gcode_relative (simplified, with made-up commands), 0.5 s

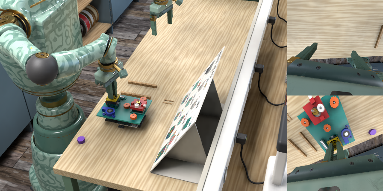R 386 -152 111, 0 0 -100, -26 -97 0, 11. L 432 317 151, 1 0 -100, -29 -96 0, 110. Base. Camera 973 -1252 1055, -31 73 -61, 94 34 -6

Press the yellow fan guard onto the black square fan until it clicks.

T1 G91 G1 X-1.0 Y-0.6 Z-7.3 A0.0 B0.0 C0.0 S6.9
